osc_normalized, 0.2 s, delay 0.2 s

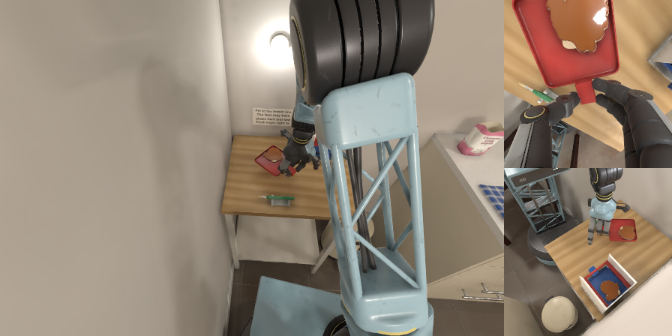R 622 185 97, 5 1 -100, 68 -74 2, 25, tips 0 -25 175, 30 15 176, 0 23 178, -30 95 176. Camera 15 221 811, 62 14 -77, 22 -98 0

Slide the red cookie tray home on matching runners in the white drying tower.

[-0.081, -0.253, 0.061, 0.012, 0.002, -0.306, 0.86, 0.000, 0.000, 0.000, 0.000, 0.000, 0.000, 0.000, 0.000, 0.000, 0.000, 0.000, 0.000]
